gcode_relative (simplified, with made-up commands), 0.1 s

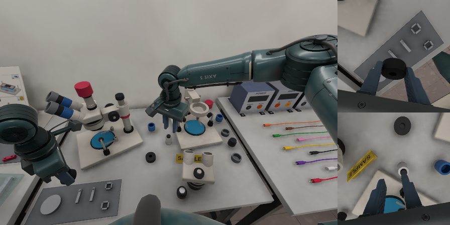R 489 -60 895, 0 0 -100, 62 79 0, 28. L 339 260 894, 0 0 -100, -81 -59 0, 39. Base. Camera 113 -10 1300, 75 -9 -65, -12 -99 0

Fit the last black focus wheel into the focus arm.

T1 G91 G1 X-1.6 Y1.7 Z-4.3 A2.1 B0.8 C-2.0 S59.8
T2 G91 G1 X0.0 Y0.0 Z0.0 A0.0 B0.0 C0.0 S29.0
